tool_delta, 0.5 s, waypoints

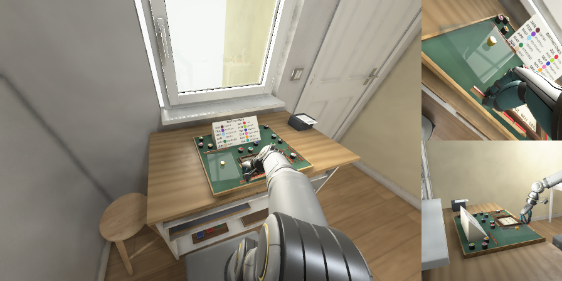R 158 521 378, 5 99 -16, -29 17 94, 0, tips 12 32 105, 18 43 106, 3 44 105. Base. Camera 569, 0 63 78, 100 0 0

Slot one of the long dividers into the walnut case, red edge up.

R443544462475505500500t501513495i500495497m500496498 B501500500
